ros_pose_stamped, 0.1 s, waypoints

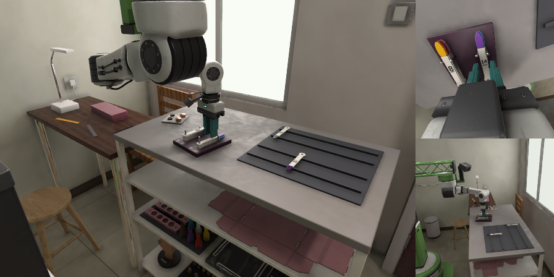R 633 133 910, 0 0 -100, -21 -98 0, 24. Base. Camera -81 -412 1321, 71 56 -44, 61 -79 -1
pose: {position: {x: 0.6329, y: 0.1334, z: 0.9101}, orientation: {x: -0.995, y: 0.104, z: 0.000, w: 0.002}}
gripper: {position: 0.0239}
base: {forward: 0.0000, left: 0.0000, turn_left: 0.000}

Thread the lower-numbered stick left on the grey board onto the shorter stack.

pose: {position: {x: 0.6370, y: 0.1129, z: 0.9361}, orientation: {x: -0.980, y: 0.197, z: 0.000, w: 0.002}}
base: {forward: -0.0001, left: 0.0000, turn_left: 0.000}
